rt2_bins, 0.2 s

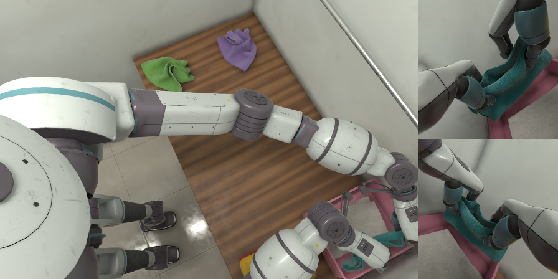R 779 -161 170, 33 -20 -92, 62 -69 37, 4, tips 18 44 153, 29 68 155, 5 67 155. L 904 -124 172, 28 -31 -91, -13 93 -35, 1, tips 26 -44 153, 25 -67 155, 7 -64 154. Base. Camera 302 -67 1148, 4 33 -94, 99 -13 0

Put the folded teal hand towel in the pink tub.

0 130 124 119 130 132 127 255 128 128 128 128 128 128 128 128 128 130 123 119 132 130 126 255 128 128 128 128 128 128 128 128 128 128 128 128
